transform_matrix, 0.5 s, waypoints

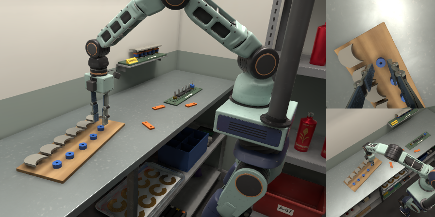R 547 225 64, 0 0 -100, -100 0 0, 38. Base. Camera -156 963 531, 46 -80 -38, -86 -51 6
matrix: 0.003 -1.000 0.003 0.547 -1.000 -0.003 0.002 0.225 -0.002 -0.003 -1.000 0.064; gripper: 0.038
base: 0.000 0.000 0.000

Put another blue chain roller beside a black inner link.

matrix: 0.004 -1.000 0.002 0.547 -1.000 -0.004 0.002 0.225 -0.002 -0.002 -1.000 0.039
